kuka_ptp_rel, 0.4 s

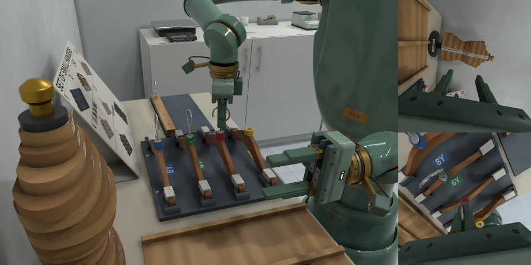R joints 91 48 -102 117 107 -93 140, 405 -200 131, 0 0 -100, -67 -74 0, 3. L joints 38 37 -68 111 -34 -52 15, 540 78 189, 93 -36 0, 0 1 100, 52. Torso joints 354. Base. Camera 869 321 487, -53 -70 -49, -80 60 0

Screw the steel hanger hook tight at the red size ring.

R: PTP_REL {A1 1.11, A2 0.22, A3 -1.39, A4 0.07, A5 -0.22, A6 1.67, A7 18.71}
R: GRIP(0.0)
